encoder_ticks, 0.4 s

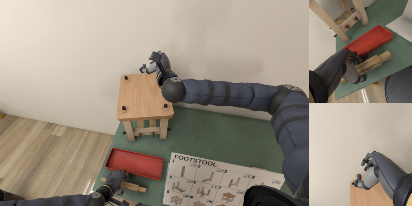R joints 65 41 -79 120 -6 -75 149, 611 -79 490, 70 59 -40, 70 -69 19, 18, tips 17 24 107, 17 69 107, 6 43 74, -10 40 66, -21 39 60. L joints 32 42 -107 103 -23 -44 100, 290 101 35, -6 -13 -99, -92 40 0, 45, tips 15 -17 125, 21 -77 125, 4 -77 125, -12 -78 122, -28 -80 109. Torso joints 869. Base. Head -11 51. Camera 125 -15 835, 62 -13 -77, -20 -98 0
2785,2509,1148,3410,1984,1198,3738,18,17,24,107,17,69,107,6,43,74,-10,40,66,-21,39,60,2417,2527,826,3221,1792,1545,3183,45,15,-17,125,21,-77,125,4,-77,125,-12,-78,122,-28,-80,109,869,0,0,2048,1918,2626

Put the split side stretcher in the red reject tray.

2785,2509,1148,3410,1983,1198,3739,18,17,24,107,18,69,107,6,43,74,-10,40,65,-21,39,60,2417,2527,827,3221,1791,1545,3183,36,15,-22,125,21,-72,125,4,-72,125,-12,-73,122,-28,-76,109,869,0,0,2048,1919,2626
